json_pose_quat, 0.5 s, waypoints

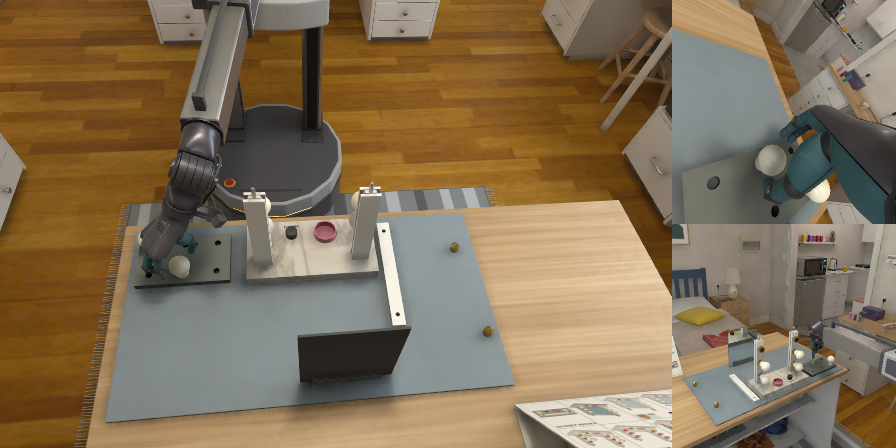R 909 -136 84, -8 1 -100, 68 -73 -6, 64, tips 15 8 122, 24 87 123, 6 87 123, -8 32 79, -18 32 70. Base. Camera 1414 148 973, -56 6 -83, 4 100 5
{"arm": {"position": [0.909, -0.136, 0.084], "rotation": [0.019, -0.929, -0.368, 0.037], "gripper": 0.064, "thumb": [0.015, 0.008, 0.122], "index": [0.024, 0.087, 0.123], "middle": [0.006, 0.087, 0.123], "ring": [-0.008, 0.032, 0.079], "little": [-0.018, 0.032, 0.070]}, "base": [0.000, 0.000, 0.000]}

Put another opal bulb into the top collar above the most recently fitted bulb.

{"arm": {"position": [0.909, -0.136, 0.064], "rotation": [0.019, -0.929, -0.368, 0.036], "gripper": 0.049, "thumb": [0.015, 0.013, 0.122], "index": [0.023, 0.075, 0.123], "middle": [0.006, 0.078, 0.123], "ring": [-0.009, 0.031, 0.078], "little": [-0.018, 0.032, 0.071]}}
